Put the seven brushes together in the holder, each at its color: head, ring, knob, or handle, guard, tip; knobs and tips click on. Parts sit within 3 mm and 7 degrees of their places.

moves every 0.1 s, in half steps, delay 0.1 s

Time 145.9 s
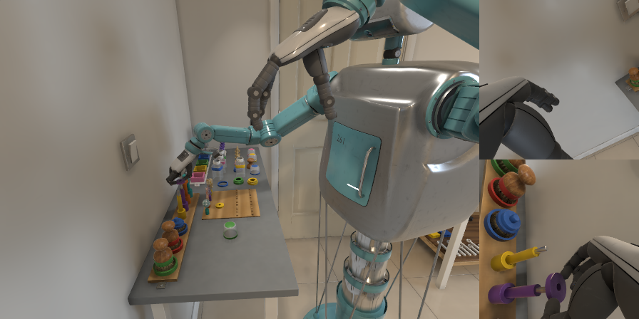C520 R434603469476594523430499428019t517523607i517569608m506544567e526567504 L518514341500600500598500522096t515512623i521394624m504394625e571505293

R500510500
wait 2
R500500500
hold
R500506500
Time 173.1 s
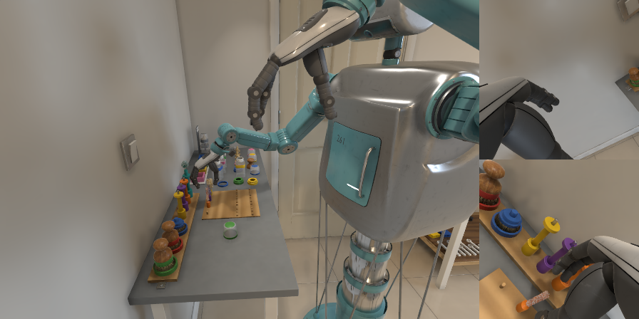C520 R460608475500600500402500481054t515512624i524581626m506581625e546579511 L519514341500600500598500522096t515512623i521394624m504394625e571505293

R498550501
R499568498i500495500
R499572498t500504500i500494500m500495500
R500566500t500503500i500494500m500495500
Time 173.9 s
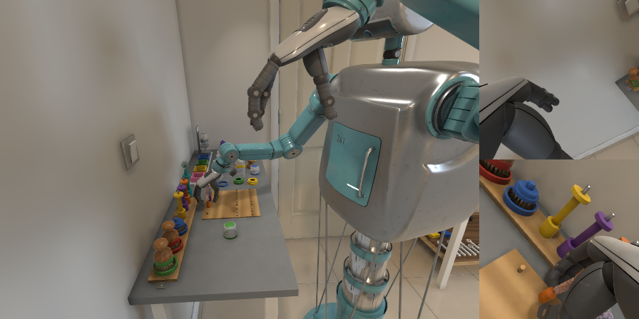C520 R459628475500600500402500481034t515521624i524569626m506571625e549583508 L519514341500600500598500522096t515512623i521394624m504394625e571505293

R500502500t500503500i500494500m500495500
Rt500504500i500494499m500495500
Ri500494499
Rt500504500i500494500m500495500
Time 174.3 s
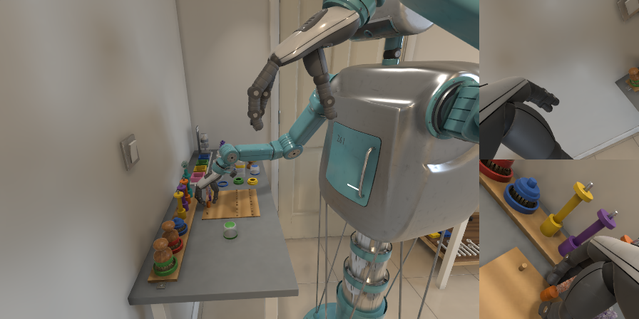C520 R459629475500600500402500481023t516525624i524561625m506565625e550583507 L519514341500600500598500522096t515512623i521394624m504394625e571505293

Rt500504500m500495500
Rt499504500i500496500
Rt499504500i500494500m500495500
Rt500504500i500499500m500495500
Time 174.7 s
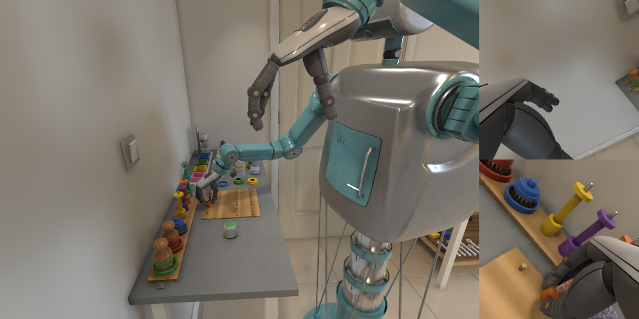C520 R459629475500600500402500481014t515529624i524557626m506559625e550583507 L519514341500600500598500522096t515512623i521394624m504394625e571505293

Rt500505500
Rt500504500m501500500
Rt500502500i499496499m500498499
Rt501507498i498492498m500495498
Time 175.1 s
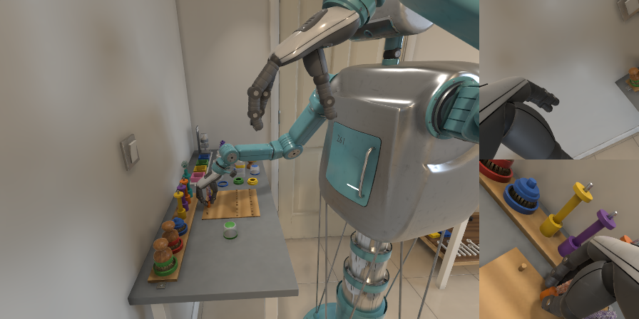C520 R459629475500600500402500481010t515532625i524557626m506557626e550583507 L519514341500600500598500522096t515512623i521394624m504394625e571505293

Rt501513496i498490497m499492496
Rt501512496
R502490499t501509497i498494498m500495498
R502474499
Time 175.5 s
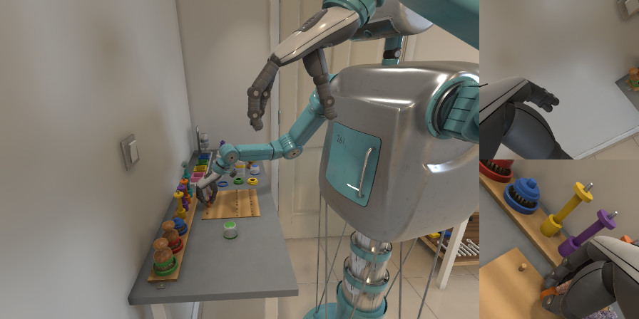C520 R459629475500600500402500481007t515533624i524554626m506556625e550583507 L518514341500600500598500522096t515512623i521394624m504394625e571505293

R497450503
R491428505
R477416507
R460418512
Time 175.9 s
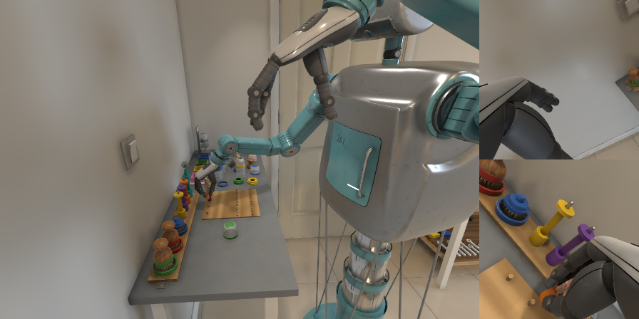C520 R458617475500600500402500481008t515532624i524554626m506556625e548581509 L519514341500600500598500522096t515512623i521394624m504394625e571505293

R444424516
R435432519
R433436519
R435438521
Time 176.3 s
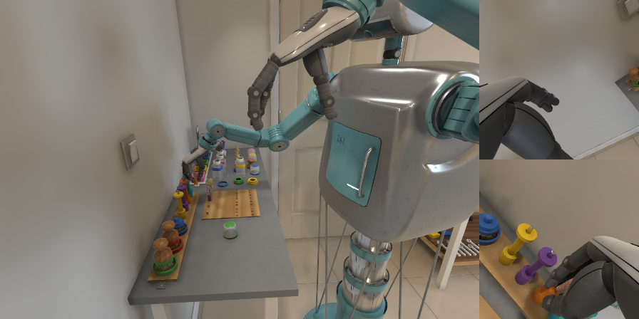C520 R446601479500600500402500481008t515532624i524554626m506556625e536574508 L518514341500600500598500522096t515512623i521394624m504394625e571505293

R446448515
R462462511
R477478507
hold
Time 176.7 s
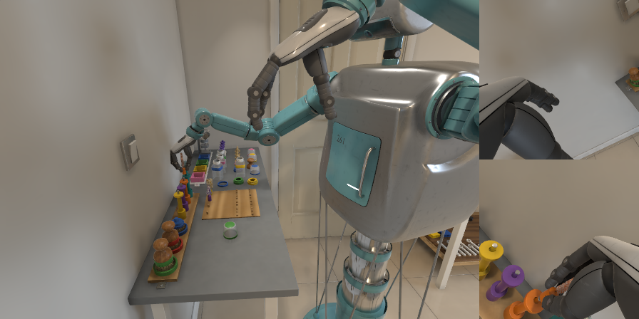C520 R436592482500600500402500481008t515532624i524554626m506556625e526566505 L518514341500600500598500522096t515512623i521394624m504394625e571505293

hold
hold
hold
R500514500498500501500
R498528501497500503500
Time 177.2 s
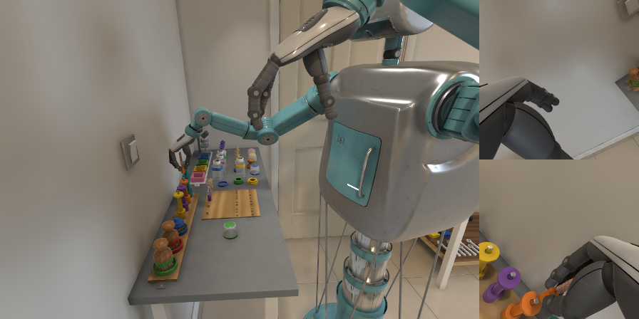C520 R435591482500600500402500481008t515532624i524554626m506556625e525565505 L519514341500600500598500522096t515512623i521394624m504394625e571505293

R500532500
R500528500
R500516500
Rt500510497i499494498
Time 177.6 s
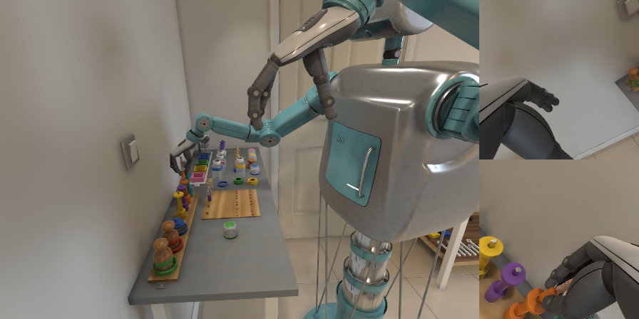C520 R435597482499600498402499481008t515532624i524554626m506556625e527567505 L519514341500600500598500522096t515512623i521394624m504394625e571505293

hold
hold
R502510499t500515496i498492497m499493497
R502520499t501516495m499492496
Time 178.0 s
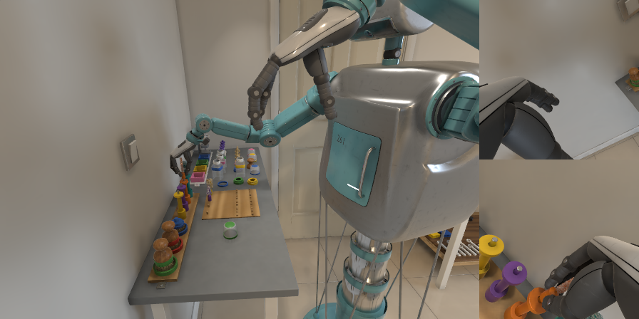C520 R435598482499600498402499481007t515532624i524554626m506556625e527567505 L519514341500600500598500522096t515512623i521394624m504394625e571505293

R502526501t501518494i498491496
R504528501t502520493i498490496m500491495
R504532501t502522491i497489495m500490495
R504536501t502523491i497489495
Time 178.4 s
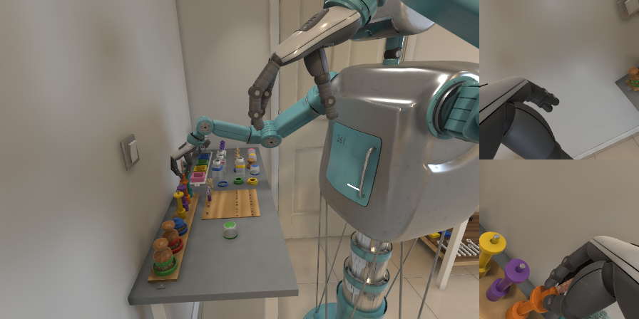C520 R435600482498600498402497481006t515534624i524554625m506555625e528568505 L519514341500600500598500522096t515512623i521394624m504394625e571505293

Rm499489494
R504526501501500496500t503523491i497487495
R502516501
R501506502
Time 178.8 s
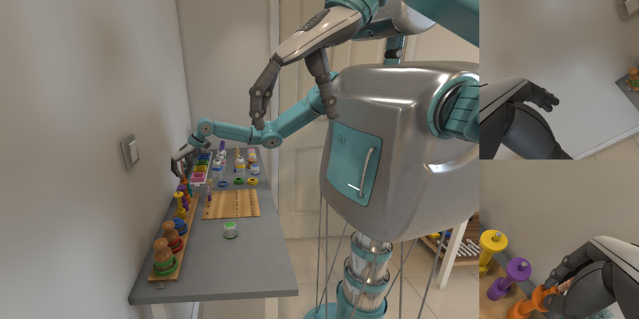C520 R435601482497600498402497481005t515534623i524553625m506556624e528569504 L519514341500600500598500522096t515512623i521394624m504394625e571505293

R498496501
R498488499
R498488499
R500492500
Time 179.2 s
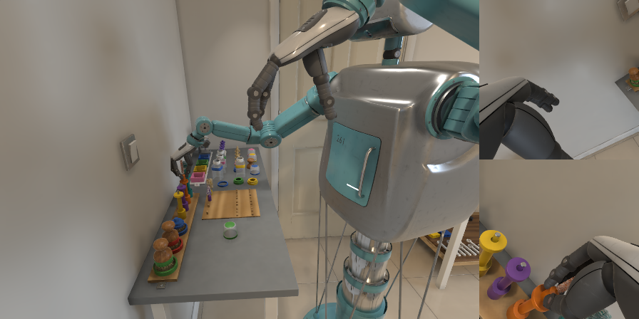C520 R435600482499600498402499481005t515534623i525553626m506556624e527568504 L518514341500600500598500522096t515512623i521394624m504394625e571505293

hold
hold
hold
R500506500t501512496i498494497m500494497
R500512500t501500500i500499500m500499500
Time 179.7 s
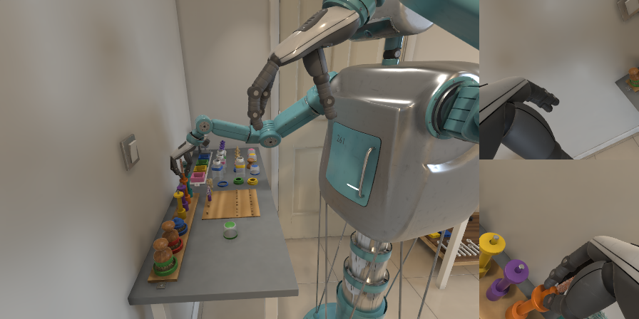C520 R435599482499600498402499481005t515534623i525553626m506556624e527568504 L518514341500600500598500522096t515512623i521394624m504394625e571505293

R500512500500498500500t500499500i500501500m500501500
Rt500499500i500502500m500502500
Rt500499500i500502500m500502500
Rt500498500i500503500m500503500
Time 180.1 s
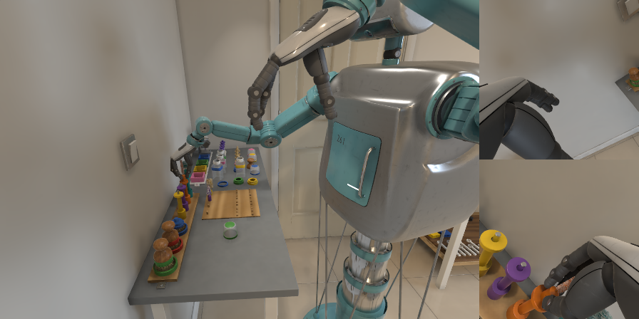C520 R435601482499600499402499480009t515532624i525555626m506557625e527568504 L519514341500600500598500522096t515512623i521394624m504394625e571505293

Rt500491500i500512499m500510500
Rt500486500i500518499m500515500
Rt500489500i499516499
Rt500495500i499509500
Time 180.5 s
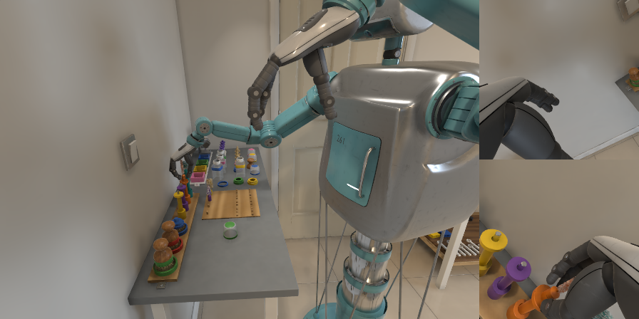C520 R435601482499600499402499480020t515527624i525562625m506563625e527568504 L518514341500600500598500522096t515512623i521394624m504394625e571505293

hold
hold
hold
R500480500t500495500i500505500m500506500
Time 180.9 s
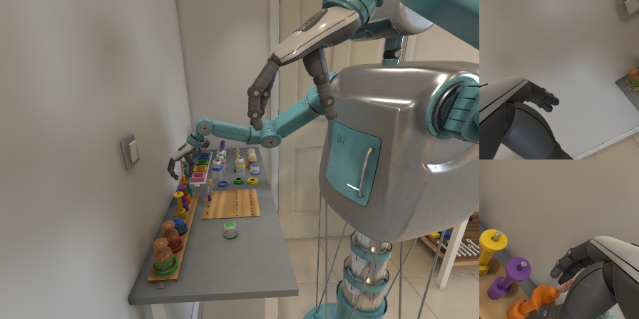C520 R435601482499600498402499480039t515520624i524574625m506574625e527568504 L519514341500600500598500522096t515512623i521394624m504394625e571505293

R500458500t500492500i500507500m500508500
R500432500
R502416501
R521412507
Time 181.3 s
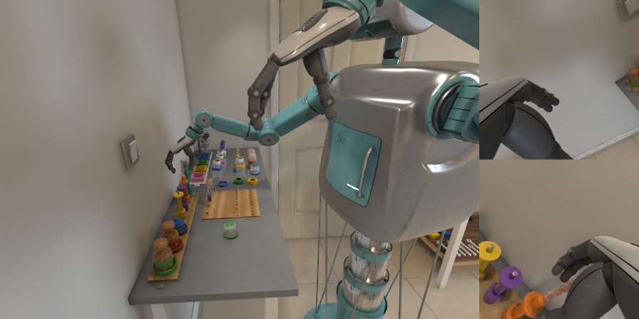C520 R435590482499600498402499480053t515513624i524580625m506581625e526566505 L519514341500600500598500522096t515512623i521394624m504394625e571505293

R545420512
R570446518501502498500
R583478522
R580522519
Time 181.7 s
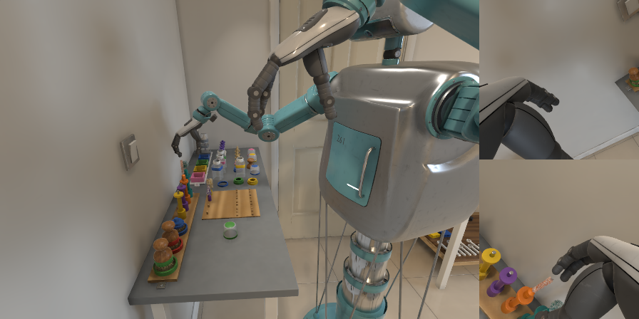C520 R444577484499600499402499481054t515512624i524581625m506582625e527563511 L518514341500600500598500522096t515512623i521394624m504394625e571505293

R565560515
R543586511501500498500e562544513
R525596507
R513598502
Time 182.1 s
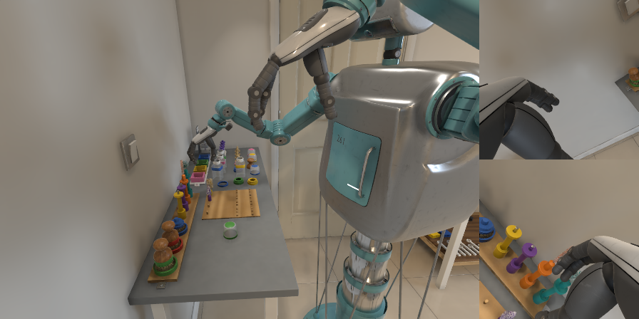C520 R458589488500600500402500481054t515512624i524581625m506582625e540571518 L519514341500600500598500522096t515512623i521394624m504394625e571505293

R506592500
R502570499
R502548499
R500524500
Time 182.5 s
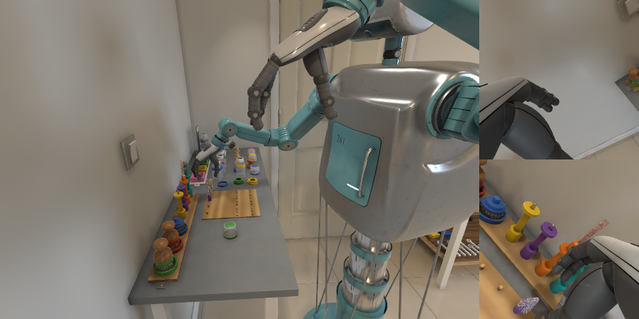C520 R459606488500600500402500481054t515512624i524581625m506582625e548577516 L519514341500600500598500522096t515512623i521394624m504394625e571505293

hold
hold
hold
R500524500t500506500i500495500m500495500
R500550500
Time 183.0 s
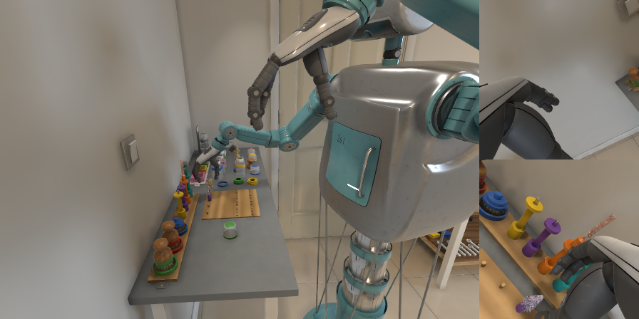C520 R459608488500600500402500481054t515512624i524581625m506582625e549578516 L519514341500600500598500522096t515512623i521394624m504394625e571505293

R500568500i500495500
R500570500t500504500i500495500m500495500
R500564500t500503500i500495500
R500552500t500503500m500496500
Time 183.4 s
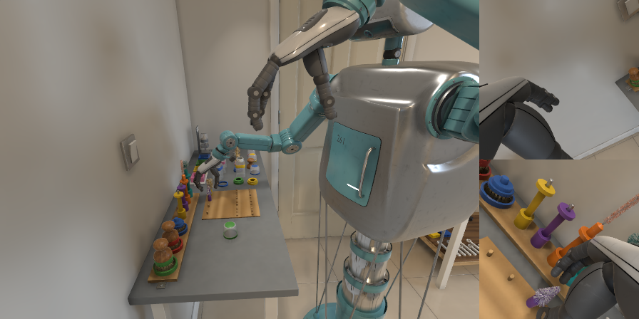C520 R459620488500600500402500481043t515518624i524575625m506576625e551581514 L518514341500600500598500522096t515512623i521394624m504394625e571505293

R500536500t500503500i500496500m500496500
R500522500t500503500i500496500m500496500
Rt500503500i500496500m500496500
R500502500t500503500i500496500m500496500
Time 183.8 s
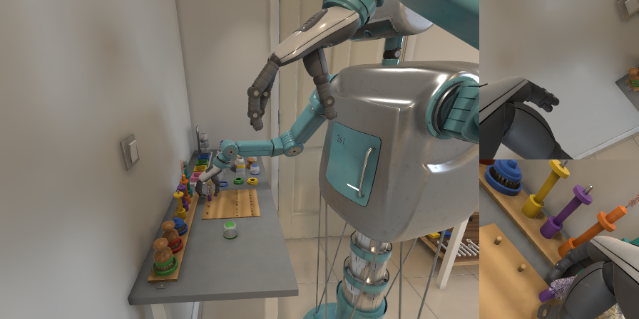C520 R459629488500600500402500481035t515521624i524570625m506571625e552582512 L519514341500600500598500522096t515512623i521394624m504394625e571505293

Rt500503500i500496500m500496500
Rt500503500i500496500m500496500
Rt500503500i500496500m500496500
Rt500504500i500496500m500496500
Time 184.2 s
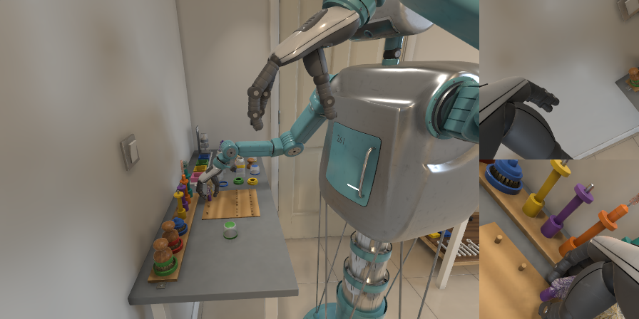C520 R459629488500600500402500481027t515524624i524565625m506566625e552582512 L519514341500600500598500522096t515512623i521394624m504394625e571505293

Ri500496500m500496500
Rt500504500i500495500m500496500
Rt500504500i500495500m500496500
Rt500504500i500495500m500496500
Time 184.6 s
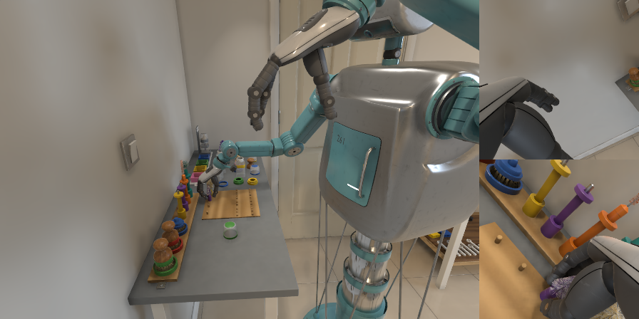C520 R459629488500600500402500481018t515528624i524560625m506561625e552582512 L519514341500600500598500522096t515512623i521394624m504394625e571505293

Rt500504500i500495500m500496500
Rt500504500i499495500m500496500
Rt500501500i499500500m500495500
Rt500503499i499498499m500499499
